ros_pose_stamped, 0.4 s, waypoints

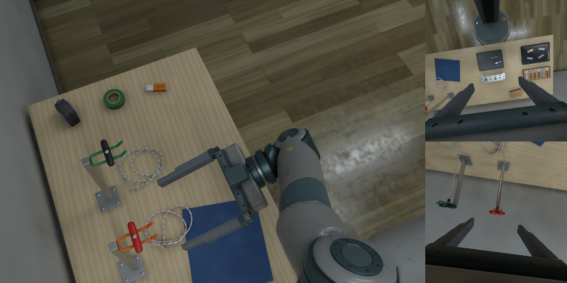R 595 -480 1105, 96 -1 -30, 1 100 0, 126. L 522 -7 1248, 0 0 -100, 0 100 0, 128. Camera 611 -237 1911, -16 -40 -90, -92 39 -1
right_pose: {position: {x: 0.5948, y: -0.4803, z: 1.1051}, orientation: {x: 0.004, y: 0.805, z: -0.003, w: 0.594}}
right_gripper: {position: 0.1256}
left_pose: {position: {x: 0.5218, y: -0.0065, z: 1.2476}, orientation: {x: 0.000, y: -1.000, z: -0.001, w: 0.001}}
left_gripper: {position: 0.1280}

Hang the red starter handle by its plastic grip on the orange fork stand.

right_pose: {position: {x: 0.5868, y: -0.4801, z: 1.1091}, orientation: {x: 0.002, y: 0.805, z: -0.001, w: 0.593}}
left_pose: {position: {x: 0.5226, y: -0.0064, z: 1.2473}, orientation: {x: 0.000, y: -1.000, z: -0.001, w: 0.001}}
